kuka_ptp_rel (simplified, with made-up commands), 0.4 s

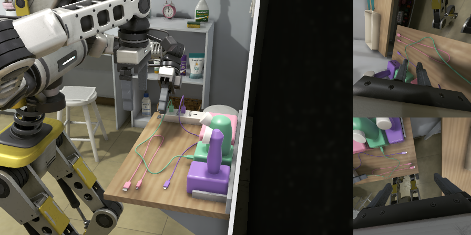R joints 134 44 -105 108 -55 97 -118, 365 -174 1106, 0 0 -100, 0 -100 0, 110. L joints 59 53 -55 120 -78 70 59, 373 81 951, -3 -68 -73, -3 73 -68, 24. Torso joints 362. Base. Camera 590 -914 1438, -15 88 -45, 98 18 2

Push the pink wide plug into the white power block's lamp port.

L: PTP_REL {A1 4.38, A2 -14.73, A3 -8.04, A4 0.50, A5 -12.96, A6 -1.80, A7 51.48}
